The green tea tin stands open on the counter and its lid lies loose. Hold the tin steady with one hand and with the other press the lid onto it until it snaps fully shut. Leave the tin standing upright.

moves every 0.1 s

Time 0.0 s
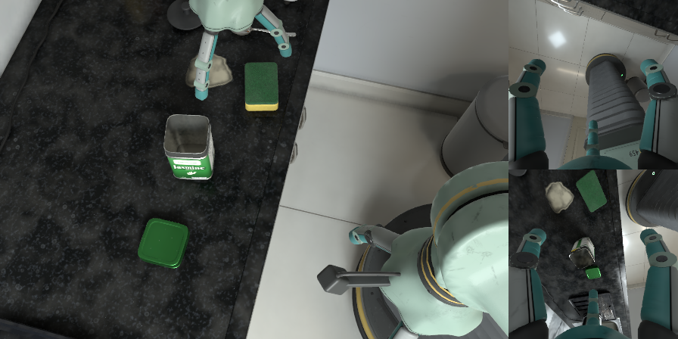C566 R490653367500600500551500414142t500418647i571541647m429541647e545581410 L538635273500600500449500586142t500582647i571459647m429459647e587589223

R502498500 L502499500
hold
R501497504499503501500
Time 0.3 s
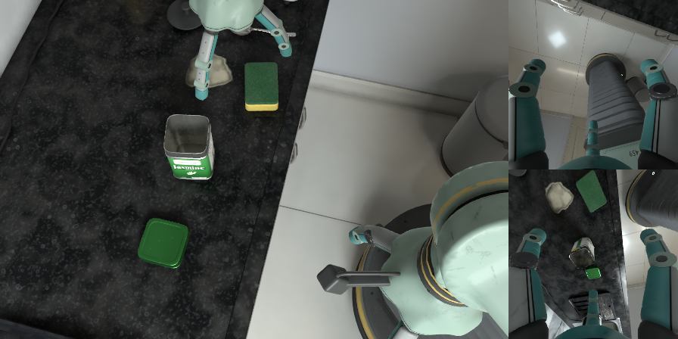C566 R490653367500600500551500414142t500418647i571541647m429541647e545581410 L538635273500600500449500586142t500582647i571459647m429459647e587589223

R499495509498506502500
R497493516497511503500
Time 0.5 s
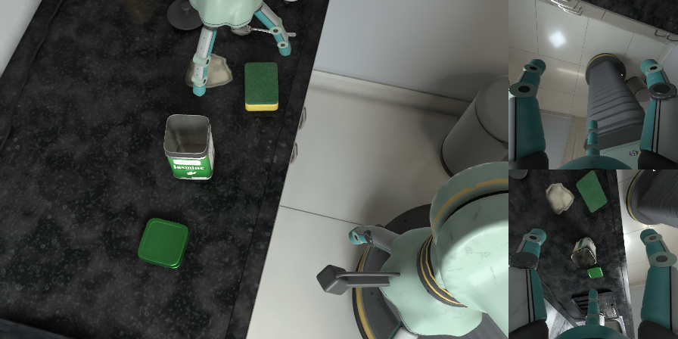C566 R490653369499600499548499412142t500418647i571541647m429541647e546581412 L538635273500600500449500586142t500582647i571459647m429459647e587589223

R496492523496516503500e508514518
R495492530494521503500e510520523
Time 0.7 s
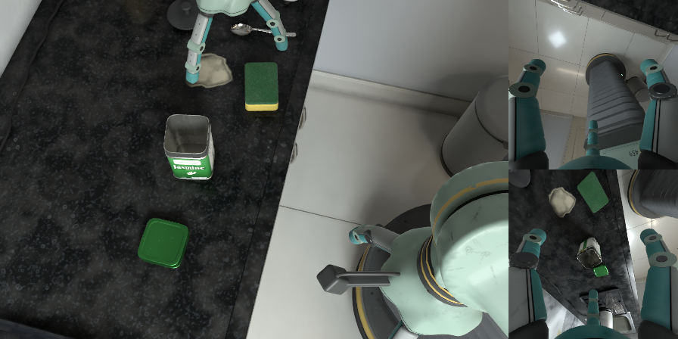C566 R488651373497600496539498408142t500418647i571541647m429541647e547583415 L538635273500600500449500586142t500582647i571459647m429459647e587589223

R495493534492525503500e512527528
R495495536491528503500e514531529
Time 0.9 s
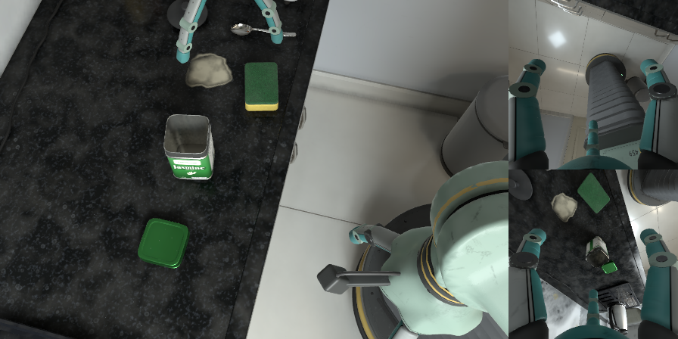C566 R487650378494599492525493403142t500418647i571541647m429541647e550587420 L538635273500600500449500586142t500582647i571459647m429459647e587589224

R496500536489531501500e513536528
R496505533488533500500e511543526 L502499499
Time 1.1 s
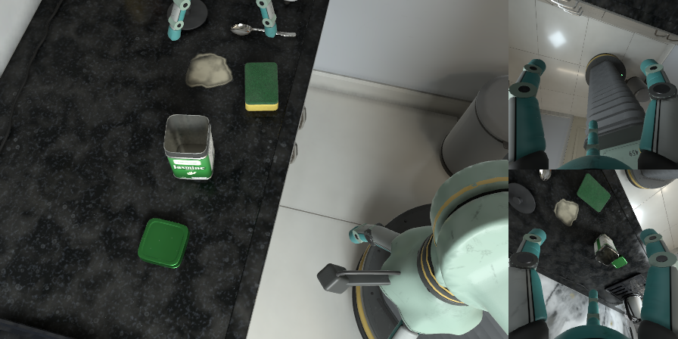C566 R486651385491599486507487401142t500418647i571541647m429541647e553593425 L538635273500600500449500586142t500582647i571459647m429459647e587589223

R495510528486533498500e508549522
R495515521485533497500e504554517
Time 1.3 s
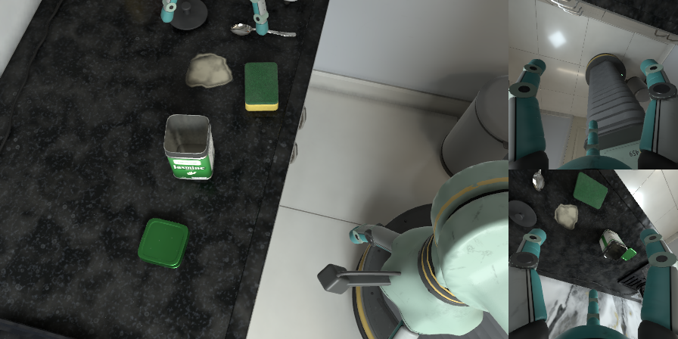C566 R485652389489597480487478403142t500418647i571541647m429541647e555602430 L538635273500600500449500586142t500582647i571459647m429459647e587589223

R494519512484532495500e499557510
R493522503484530493500e495556503
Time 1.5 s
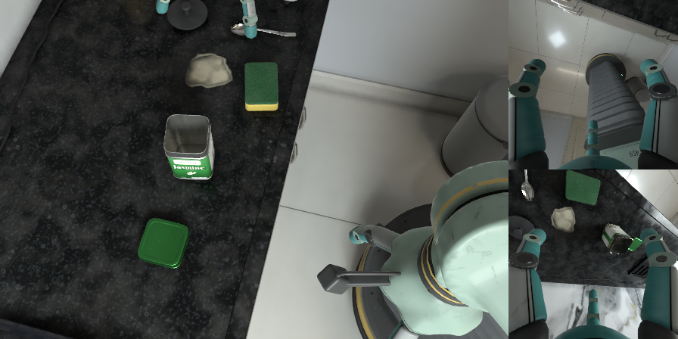C566 R483656391487595472468470410142t500418647i571541647m429541647e555611432 L538635273500600500449500586142t500582647i571459647m429459647e587589223

R493522493484528491500e489554496
R492522484484525490500e487552490
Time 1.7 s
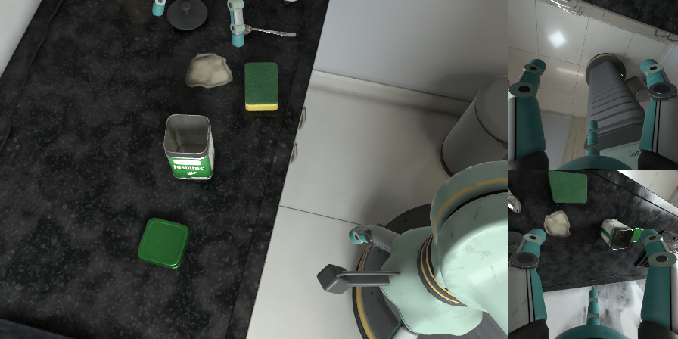C566 R481660389488593465452464420142t500418647i571541647m429541647e554621432 L538635273500600500449500586142t500582647i571459647m429459647e587589223

R491518476485522490500e482546484
R491515470487519490500e480541480
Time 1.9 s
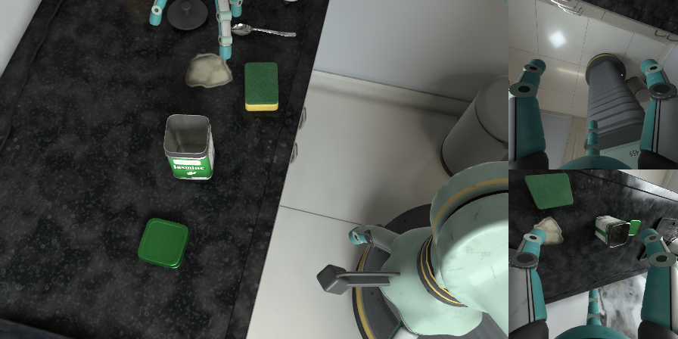C566 R479663385488590459440460430142t500418647i571541647m429541647e551629430 L538635273500600500449500586142t500582647i571459647m429459647e587589223

R491510467489516490500e479537476
R491506467490513491500
